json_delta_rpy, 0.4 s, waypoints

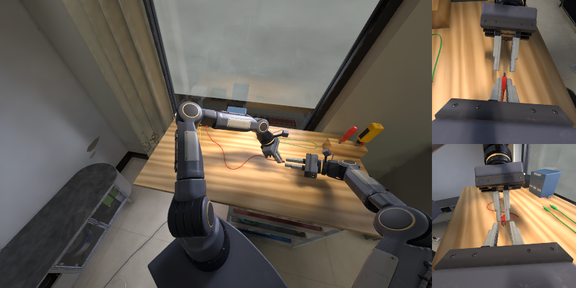R 571 111 106, -32 88 -34, 94 34 -1, 24. L 555 150 104, 22 -61 -76, -94 -34 0, 10. Base. Camera 28 59 702, 46 49 -75, 73 -69 0

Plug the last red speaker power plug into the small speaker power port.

{"right": {"position": {"x": -2.6, "y": 7.1, "z": -2.9}, "rotation": {"roll": 0.1, "pitch": -0.2, "yaw": 0.0}, "grip": 0.00}, "left": {"position": {"x": 0.0, "y": 0.0, "z": 0.2}, "grip": 0.00}, "base": {"forward": 0.1, "left": 0.1, "turn_left": 0.0}}
